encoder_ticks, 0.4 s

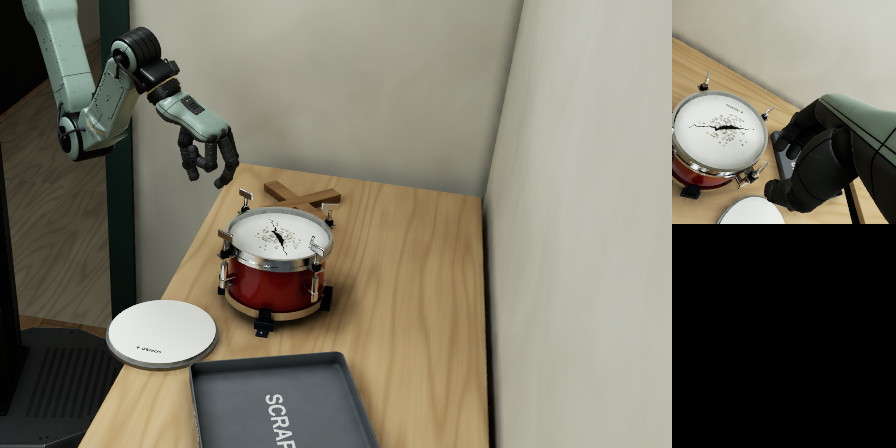R joints 56 24 121 19 -106 -17, 455 -402 1105, 7 -5 -100, 89 -45 8, 40, tips 19 27 149, 31 85 150, 8 86 150, -14 49 79. Torso joints 709. Base. Camera 498 -1891 1848, 12 86 -49, 99 -9 9
2682,2320,3424,2264,845,1853,40,19,27,149,31,85,150,8,86,150,-14,49,79,709,0,0,2048

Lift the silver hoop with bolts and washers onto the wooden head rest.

2684,2358,3348,2242,832,1848,40,20,27,149,31,86,150,8,86,150,-14,49,79,709,0,0,2048
